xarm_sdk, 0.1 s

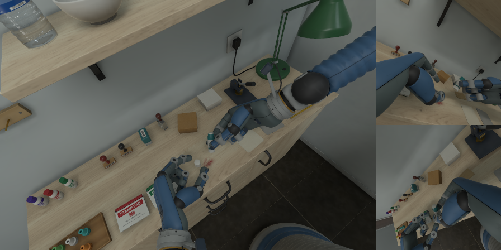R 660 94 939, -4 95 -31, 64 -21 -74, 6, tips 27 52 198, 29 95 200, 11 72 101, -19 69 90. L 639 194 904, 32 -83 -46, -95 -31 -10, 23, tips 27 -40 198, 27 -110 200, 11 -70 119, -19 -65 106. Camera 432 257 1485, 52 -20 -83, -54 -83 -14
right.set_servo_cartesian([660.1, 94.0, 938.7, -113.0, -36.9, 16.8])
right.set_gripper_position(33)
right.move_thumb(26.6, 51.6, 197.7)
right.move_index(29.2, 94.8, 199.9)
right.move_middle(11.2, 72.2, 101.3)
right.move_ring(-18.7, 69.0, 89.5)
left.set_servo_cartesian([639.3, 194.5, 904.1, -167.3, -62.1, -83.1])
left.set_gripper_position(129)
left.move_thumb(26.6, -40.4, 197.6)
left.move_index(27.4, -109.6, 200.1)
left.move_middle(10.7, -69.6, 118.9)
left.move_ring(-18.6, -64.9, 106.3)

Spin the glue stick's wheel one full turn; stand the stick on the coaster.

right.set_servo_cartesian([654.1, 96.1, 960.3, -106.0, -27.6, 8.5])
right.set_gripper_position(0)
right.move_thumb(28.6, 72.5, 191.6)
right.move_index(32.2, 74.0, 192.9)
right.move_middle(11.1, 72.2, 101.1)
right.move_ring(-18.7, 69.1, 89.4)
left.set_servo_cartesian([614.2, 190.8, 932.9, -159.4, -72.8, -84.5])
left.set_gripper_position(131)
left.move_thumb(26.7, -40.0, 197.6)
left.move_index(27.4, -109.7, 199.9)
left.move_middle(10.5, -69.9, 119.4)
left.move_ring(-18.6, -64.9, 106.5)
